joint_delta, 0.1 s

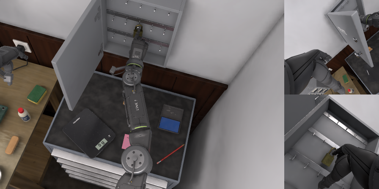R joints 96 7 -102 33 9 -19 100, 853 -84 428, 79 15 -59, 60 -3 80, 59, tips 13 -11 103, 13 85 105, 5 37 62, -8 34 55, -18 33 50. L joints 159 36 -131 84 118 -73 35, 525 220 575, 0 0 -100, -100 0 0, 81, tips 13 10 103, 18 -89 104, 3 -89 105, -11 -90 102, -24 -88 86. Torso joints 924. Camera 170 -210 1351, 45 4 -89, 26 -96 9

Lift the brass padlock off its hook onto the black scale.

R490468500437503529496501t500500500i500503498m500500500r500500500l500500500
